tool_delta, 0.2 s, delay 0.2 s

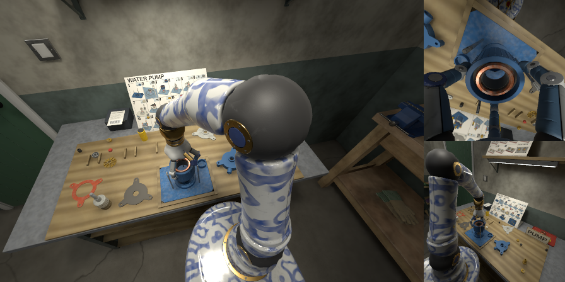R -118 564 351, 0 100 1, -97 0 -23, 89, tips 0 -53 146, 47 27 147, -43 25 146. Base. Camera 704, 0 77 64, 100 0 0

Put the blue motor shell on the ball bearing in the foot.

R500499516500500500485t500534492i457476485m541477483 B500500500
